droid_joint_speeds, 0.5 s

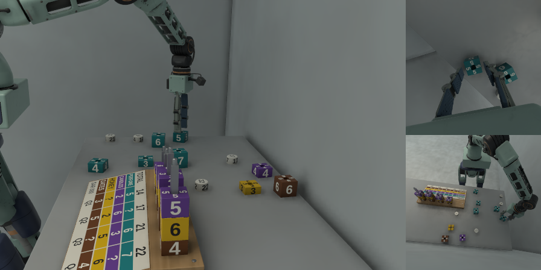R joints -8 66 38 70 -43 57 83, 576 292 863, 1 0 -100, -52 -86 0, 58. Torso joints 417. Base. Camera 308 -993 1197, 25 93 -27, 97 -25 4

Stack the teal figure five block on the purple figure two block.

[-0.03, 0.08, -0.04, -0.04, -0.02, -0.06, 0.00, 0.77, 0.000, 0.000, 0.000, 0.000]
